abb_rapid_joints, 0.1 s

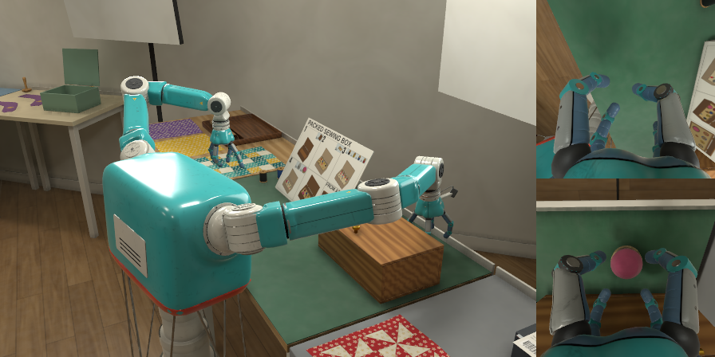R joints 92 53 -86 54 -82 78 -11, 642 -369 69, 14 -4 -99, -85 -51 -10, 72, tips 0 -43 123, 43 0 123, 0 43 123, -42 0 123. L joints 125 88 -110 120 -66 80 69, 388 329 163, 1 0 -100, 94 35 1, 29, tips 0 21 123, 37 0 123, 0 -21 123, -75 0 122. Torso joints 331. Base. Camera -507 -1099 825, 56 73 -40, 78 -62 -3
T_ROB_R: MoveAbsJ [91.5,52.9,-86.2,54.0,-81.9,78.2,-11.0], vmax, fine, tool0;
T_ROB_R: g_MoveTo 71.8;
T_ROB_R: Set_thumb [0.0,-42.6,123.0];
T_ROB_R: Set_index [42.6,0.0,122.6];
T_ROB_R: Set_middle [0.0,42.6,123.3];
T_ROB_R: Set_ring [-42.3,0.0,123.3];
T_ROB_L: MoveAbsJ [124.6,88.1,-109.5,120.3,-66.1,79.8,69.3], vmax, fine, tool0;
T_ROB_L: g_MoveTo 29.4;
T_ROB_L: Set_thumb [0.0,21.4,123.2];
T_ROB_L: Set_index [37.0,0.0,123.3];
T_ROB_L: Set_middle [0.0,-21.4,123.3];
T_ROB_L: Set_ring [-75.5,0.0,122.0];
Set_torso [331.3];
Set_base [0.0,0.0,0.0];

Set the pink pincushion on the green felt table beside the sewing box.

T_ROB_R: MoveAbsJ [88.9,51.5,-86.4,52.7,-82.6,75.5,-11.5], vmax, fine, tool0;
T_ROB_R: g_MoveTo 72.0;
T_ROB_R: Set_thumb [0.0,-42.8,123.0];
T_ROB_R: Set_index [42.9,0.0,122.7];
T_ROB_R: Set_middle [0.0,43.2,123.3];
T_ROB_R: Set_ring [-42.6,0.0,123.3];
T_ROB_L: g_MoveTo 30.0;
T_ROB_L: Set_thumb [0.0,21.6,123.3];
T_ROB_L: Set_index [37.5,0.0,123.6];
T_ROB_L: Set_middle [0.0,-21.7,123.4];
